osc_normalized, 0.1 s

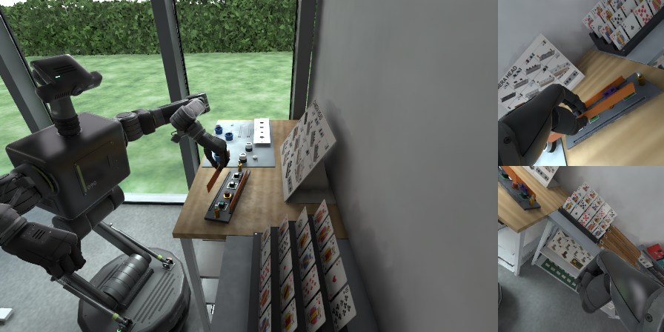R 344 -308 166, 0 0 -100, 94 33 0, 0, tips 21 44 80, 17 48 125, 6 43 74, -10 40 66, -22 39 59. L 446 223 113, 11 3 -99, -99 -6 -11, 0, tips 15 -39 124, 23 -53 125, 6 -53 125, -10 -43 56, -22 -41 51. Base. Camera 837 -506 654, -29 78 -55, 94 33 -3

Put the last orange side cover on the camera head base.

[0.000, 0.000, 0.000, 0.000, 0.000, 0.000, 1.00, 0.000, 0.000, 0.000, 0.000, 0.000, 0.000, 0.000, 0.000, 0.000, 0.000, 0.000, 0.000, 0.000, 0.000, 0.000, 0.006, -0.013, -0.074, 0.000, 0.000, 0.000, 1.00, 0.000, 0.000, 0.000, 0.000, 0.000, 0.000, 0.000, 0.000, 0.000, 0.000, 0.000, 0.000, 0.000, 0.000, 0.000, 0.000, 0.000, 0.000]
